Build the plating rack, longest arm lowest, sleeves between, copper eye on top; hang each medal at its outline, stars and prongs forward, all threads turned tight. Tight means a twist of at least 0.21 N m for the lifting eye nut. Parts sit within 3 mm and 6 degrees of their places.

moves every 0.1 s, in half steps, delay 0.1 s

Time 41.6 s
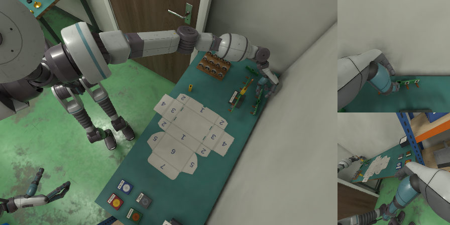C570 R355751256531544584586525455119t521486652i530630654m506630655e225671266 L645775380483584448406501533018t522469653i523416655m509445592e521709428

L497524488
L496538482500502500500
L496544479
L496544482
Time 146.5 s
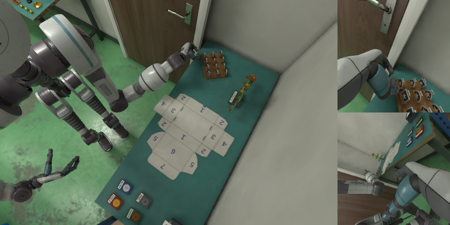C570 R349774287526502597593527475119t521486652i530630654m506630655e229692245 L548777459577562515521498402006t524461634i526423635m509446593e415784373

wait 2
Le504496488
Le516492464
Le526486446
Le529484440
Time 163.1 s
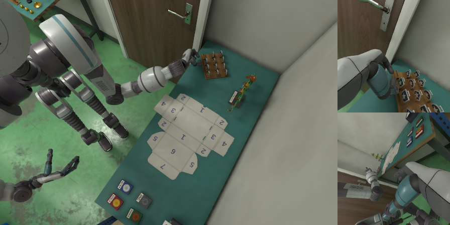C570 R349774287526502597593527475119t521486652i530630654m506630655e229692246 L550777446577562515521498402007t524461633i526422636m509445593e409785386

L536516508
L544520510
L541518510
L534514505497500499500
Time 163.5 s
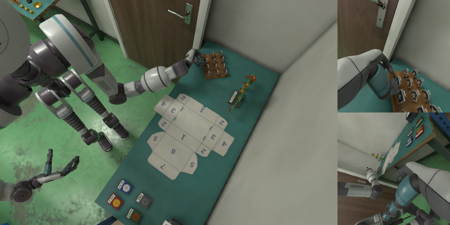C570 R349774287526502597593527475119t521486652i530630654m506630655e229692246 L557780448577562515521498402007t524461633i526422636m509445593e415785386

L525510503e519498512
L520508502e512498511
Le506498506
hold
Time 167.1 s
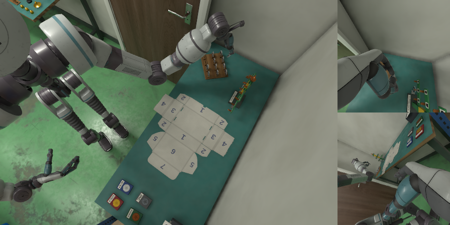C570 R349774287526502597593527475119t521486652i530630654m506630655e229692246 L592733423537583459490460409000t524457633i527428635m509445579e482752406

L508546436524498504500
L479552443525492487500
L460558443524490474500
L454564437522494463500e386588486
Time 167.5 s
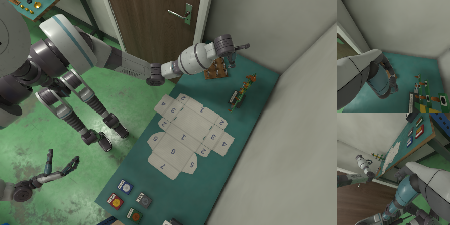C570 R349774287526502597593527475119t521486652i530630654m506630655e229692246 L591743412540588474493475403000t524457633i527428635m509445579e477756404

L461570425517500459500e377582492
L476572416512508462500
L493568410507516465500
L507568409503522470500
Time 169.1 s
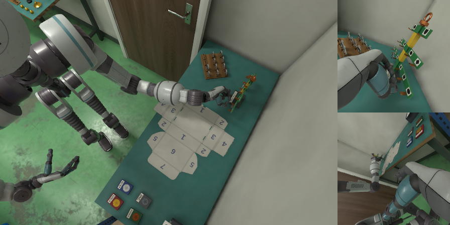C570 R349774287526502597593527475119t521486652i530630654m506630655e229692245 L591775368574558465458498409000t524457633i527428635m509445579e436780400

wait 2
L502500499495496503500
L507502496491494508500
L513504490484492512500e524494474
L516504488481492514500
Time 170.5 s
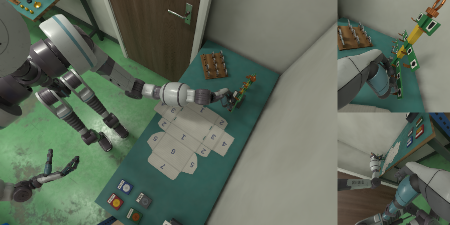C570 R349774287526502597593527475119t521486652i530630654m506630655e229692245 L596777364569560459465477409001t524457633i527428635m509445579e444777391

Lt500501500i500498500m500501504
Lm500501508
Lm500502509
Lm500500508
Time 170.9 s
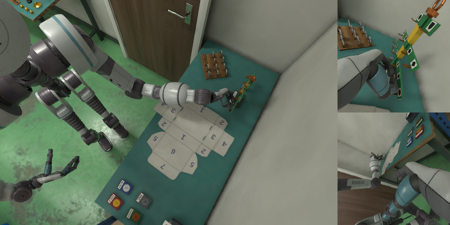C570 R349774287526502597593527475119t521486652i530630654m506630655e229692245 L596777364569560459465477409002t524459633i527425635m509446583e444777391

Lm500499506
Lm500499504
hold
Lm500500501
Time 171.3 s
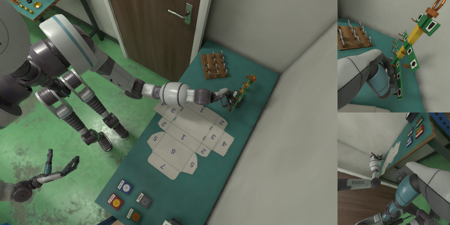C570 R349774287526502597593527475119t521486652i530630654m506630655e229692245 L596777364569560459465477409003t524459633i527425635m509446591e444777391

hold
hold
hold
hold
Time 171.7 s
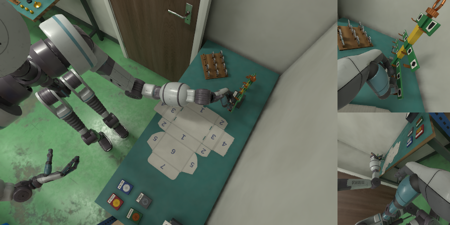C570 R349774287526502597593527475119t521486652i530630654m506630655e229692245 L596777364569560459465477409003t524459633i527425635m509446592e444777391

hold
hold
hold
hold
L490492506
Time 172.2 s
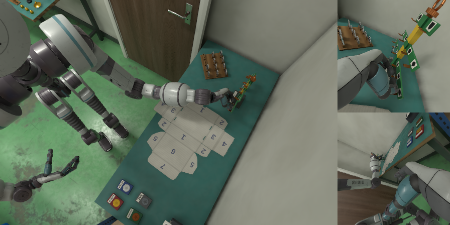C570 R349774287526502597593527475119t521486652i530630654m506630655e229692245 L596777364569560459465477409003t524459633i527425635m509446592e444777391

L479486515t500502500i499498500
L463482535502496499500
L452484556503494501500e462512530
L446490576503490501500i500499500e454512540
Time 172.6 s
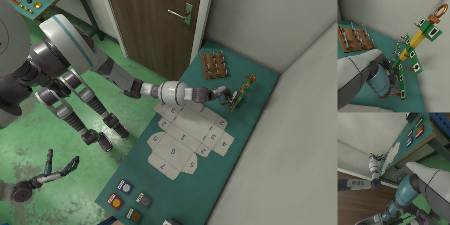C570 R349774287526502597593527475119t521486652i530630654m506630655e229692245 L592774368570560460466478408005t524460633i526424635m509446592e441779393

L445498590504486500500e450512541
L444506596507482500500e445514537
L444508596507482500500e446510543
L444506596507482500500e452500574
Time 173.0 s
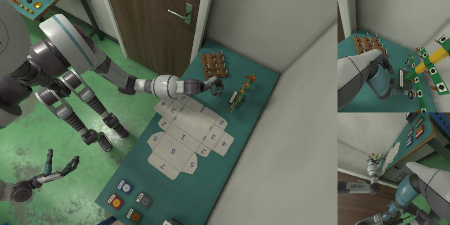C570 R349774287526502597593527475119t521486652i530630654m506630655e229692246 L580773386573561469475481405006t524461633i526423635m509446592e430781401

L445506598507482500500e452496579
L444506596507482500500e451500554
L443508594507480500500e448502537
L444506591509476499500e457492560
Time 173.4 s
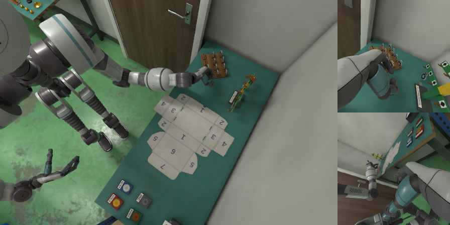C570 R349774287526502597593527475119t521486652i530630654m506630655e229692246 L568775406576562481487486402006t524461633i526423635m509446592e419781414

L445506590509472499500e464490555
L450506583512468500500e472496522
L456508570513466502500e484498512
L470506547510472501500e499494522
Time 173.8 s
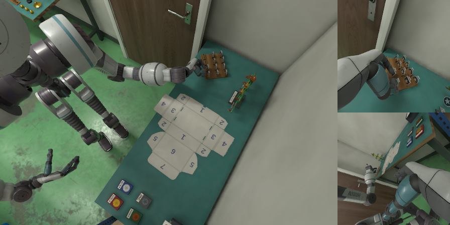C570 R349774287526502597593527475119t521486652i530630654m506630655e229692245 L556776426578562500506492401006t524461633i526423635m509446592e410780423

L483506529507482500500e506492525
Le506496513
L498500504503496501500
hold
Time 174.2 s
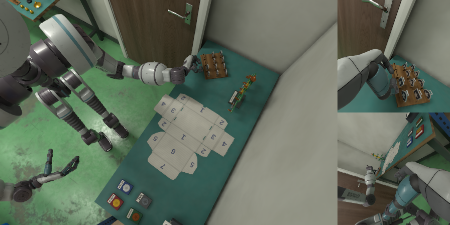C570 R349774287526502597593527475119t521486652i530630654m506630655e229692245 L552777434577562514520497402006t524461633i526423635m509446592e410779427

L502500499500500500500
hold
L500500500
hold
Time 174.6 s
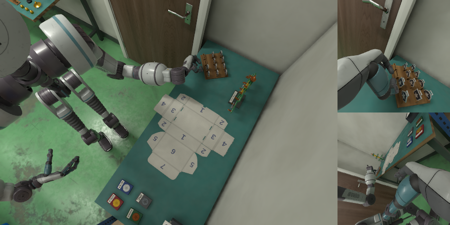C570 R349774287526502597593527475119t521486652i530630654m506630655e229692245 L552777434577562515521498402006t524461633i526423635m509446592e410779427

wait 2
L511504503
L524510504503500501500
L535516507
L540520508503500501500e531494504
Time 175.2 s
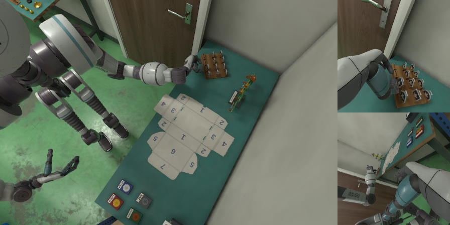C570 R349774287526502597593527475119t521486652i530630654m506630655e229692245 L554777434577562515521498402006t524461633i526423635m509446592e412779427

L539520506503502501500
L534514505
L525510503
L518506503
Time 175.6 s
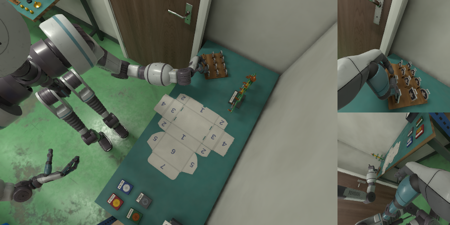C570 R349774287526502597593527475119t521486652i530630654m506630655e229692245 L562781436577562516520500402006t524461633i526423635m509446592e418778427

L510504501
hold
L500500500
Lt500498500i500502500
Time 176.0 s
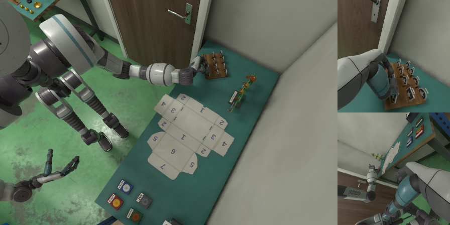C570 R349774287526502597593527475119t521486652i530630654m506630655e229692245 L564782436577562516520500402006t524461633i526423635m509446592e420778427

Lt500495500i500505500
hold
Lt500496500i500505500
Lt500497500i500505500
Lt500500499i500502499
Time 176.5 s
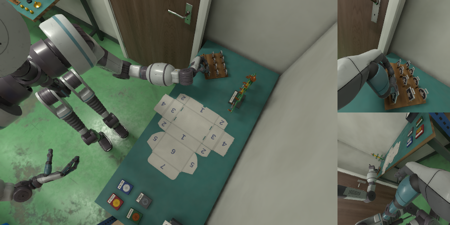C570 R349774287526502597593527475119t521486652i530630654m506630655e229692245 L564782436577562516520500402000t524457633i527427636m509446592e420778427

Lt501498498i501503497m500500497
Lt501496497i501505496m500501496
hold
Lt501494498i501505498m500500496
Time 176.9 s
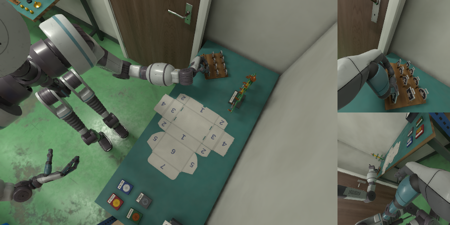C570 R349774287526502597593527475119t521486652i530630654m506630655e229692245 L564782436577562516520500402000t524457633i527428635m509446590e420778427

Lm500500496
Lm500500496
Lm500500496
L500498500
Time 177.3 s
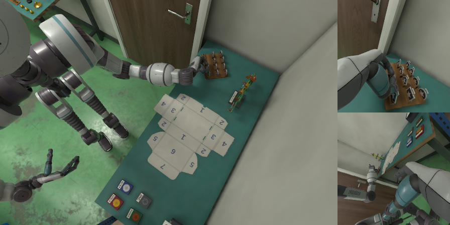C570 R349774287526502597593527475119t521486652i530630654m506630655e229692245 L564782436577562516520500402000t524457633i527428635m509446585e420778427

L500490500m500500496
L502480499
L502462496500502500500e513494506
L506446491500504500500m500498498e519492512
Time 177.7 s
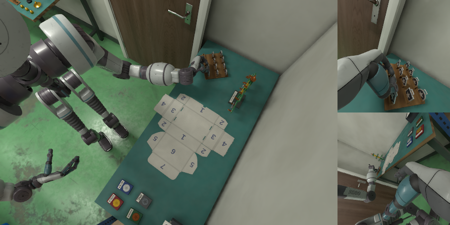C570 R349774287526502597593527475119t521486652i530630654m506630655e229692245 L564780436577562516520500402000t524457633i527428635m509446581e421778427

L515434479499512498500e521490515
L525432461496522498500e525488517
L534428448496530498500e532484520
L540426440496532498500e538484519
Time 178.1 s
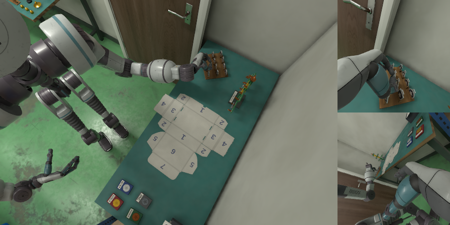C570 R349774287526502597593527475119t521486652i530630654m506630655e229692246 L568767431579561508511499401000t524457633i527428635m509444579e425776430

L544432430495532496500e545482512
L544438423495530496500e550482504
L545446418498526497500e553484495
L549452416498524497500e558484487
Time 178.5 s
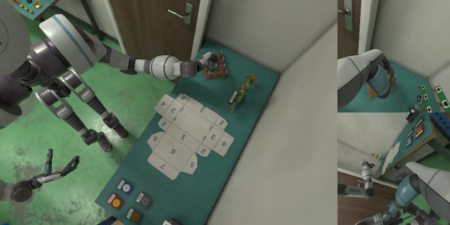C570 R349774287526502597593527475119t521486652i530630654m506630655e229692246 L578751414579559487487496401000t524457633i527428635m509444579e438771432

L550460410498522497500e559484482
L550462410500520496500e559482477
L548466411500520496500e557482474
L545468418498518497500e554482473
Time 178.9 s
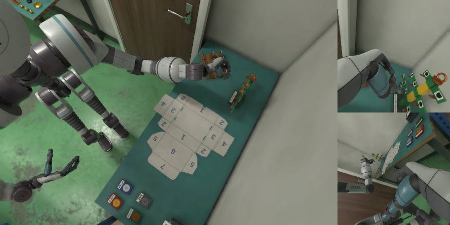C570 R349774287526502597593527475119t521486652i530630654m506630655e229692246 L587744396578558476473496404000t524457633i527428635m509444579e447769428

L538472429499516498500e546484476
L531476441499514498500e537486480
L521486461e523492488
L512492478499504498500
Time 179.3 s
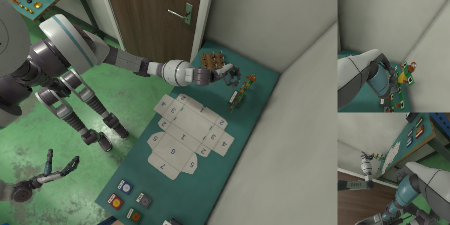C570 R349774287526502597593527475119t521486652i530630654m506630655e229692246 L596738381576556467462497407000t524457633i527428635m509444579e458765423

L505494490499504498500
hold
hold
hold
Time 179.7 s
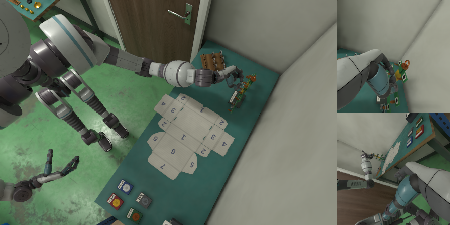C570 R349774287526502597593527475119t521486652i530630654m506630655e229692245 L597736378575556465460496408000t524457633i527428635m509444579e460764422

hold
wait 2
L505502497501502502500
L512502493500504504500
L515502491500504504500
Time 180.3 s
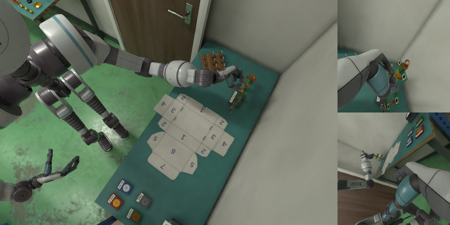C570 R349774287526502597593527475119t521486652i530630654m506630655e229692245 L598737377575556464459496409000t524457633i527428635m509444579e460764422

L517504489500504504500
L517504489
L515500491
L512504493
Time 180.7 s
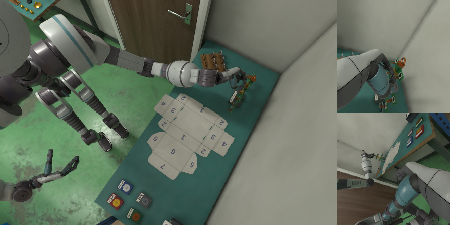C570 R349774287526502597593527475119t521486652i530630654m506630655e229692245 L602737375572558463457495410000t524457633i527428635m509444579e464762420

L508504495t501496498i501504499
Lt500499499i500501499
Lt500501500i500499500
L500502500
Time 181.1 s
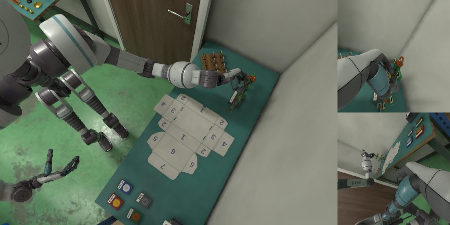C570 R349774287526502597593527475119t521486652i530630654m506630655e229692245 L603738374572558463457495410000t524457633i527428636m509444579e464762419

Lt500502500i500498500
Li500498500m500501505
Lm500500507
Lm500500507
